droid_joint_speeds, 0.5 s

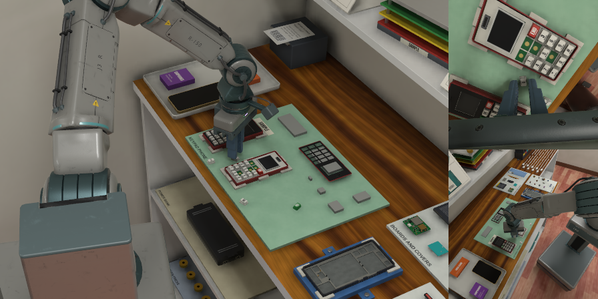R joints 6 53 -48 107 55 46 48, 434 -326 36, 0 0 -100, -75 66 0, 15. Torso joints 566. Base. Camera -818 -54 1094, 76 -15 -64, -19 -98 0

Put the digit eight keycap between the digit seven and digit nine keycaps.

[0.02, 0.03, 0.03, 0.00, 0.03, -0.03, -0.02, 0.87, 0.000, 0.000, 0.000, 0.000]
